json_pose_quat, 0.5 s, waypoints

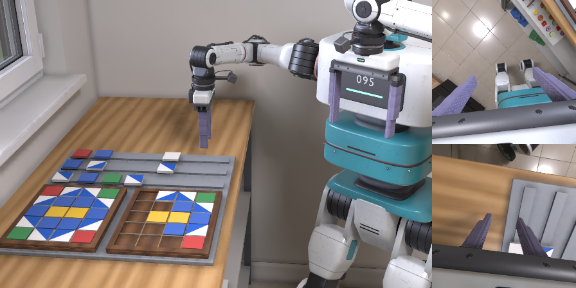R 222 -480 60, 0 0 -100, 81 59 0, 57. L 294 79 283, 0 0 -100, 0 -100 0, 128. Base. Camera 1389 681 787, -66 -63 -41, -68 73 -2
{"right": {"position": [0.222, -0.480, 0.060], "rotation": [0.001, 0.453, 0.891, 0.001], "gripper": 0.057}, "left": {"position": [0.294, 0.079, 0.283], "rotation": [0.001, 1.000, 0.001, 0.000], "gripper": 0.128}, "base": [0.000, 0.000, 0.000]}

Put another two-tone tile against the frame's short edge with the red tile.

{"right": {"position": [0.222, -0.481, 0.060]}, "left": {"position": [0.295, 0.079, 0.283]}, "base": [0.010, 0.000, 0.000]}
